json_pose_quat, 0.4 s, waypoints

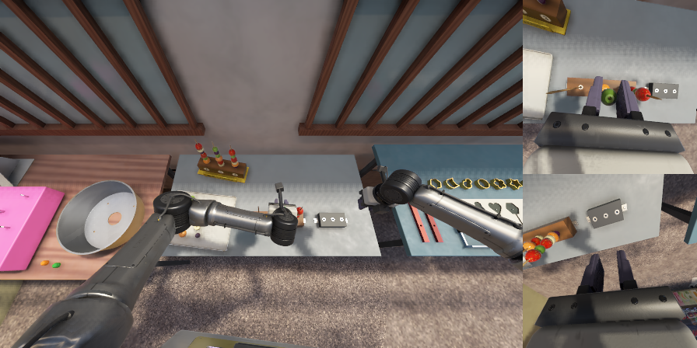R 436 -355 318, 0 0 -100, 0 -100 0, 24. L 414 -49 281, 63 1 -78, 1 -100 0, 25. Base. Head 6 64. Camera 221 6 940, 43 4 -90, 10 -99 0
{"right": {"position": [0.436, -0.355, 0.318], "rotation": [0.000, 1.000, 0.000, 0.000], "gripper": 0.024}, "left": {"position": [0.414, -0.049, 0.281], "rotation": [0.001, -0.943, -0.006, -0.333], "gripper": 0.025}, "base": [0.000, 0.000, 0.000], "head": [0.101, 1.122]}

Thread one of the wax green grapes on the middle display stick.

{"right": {"rotation": [0.000, 1.000, 0.000, 0.001]}, "left": {"position": [0.413, -0.050, 0.202], "rotation": [0.000, -0.943, -0.006, -0.333], "gripper": 0.020}, "head": [0.102, 1.122]}
